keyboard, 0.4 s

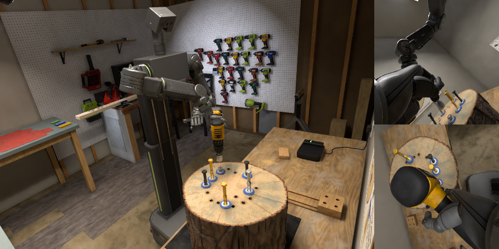R 120 422 927, 88 41 -23, -44 88 -14, 16, tips 30 28 94, 19 74 92, 5 37 75, -8 31 70, -24 44 68. L -18 476 1048, -3 57 -82, 5 82 57, 0, tips 29 -55 86, 17 -35 54, 5 -34 54, -8 -32 49, -18 -32 46. Base. Camera 1566, -5 38 92, 99 12 0

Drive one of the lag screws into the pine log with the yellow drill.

R> x6 index 0 4 1 middle 0 -1 9
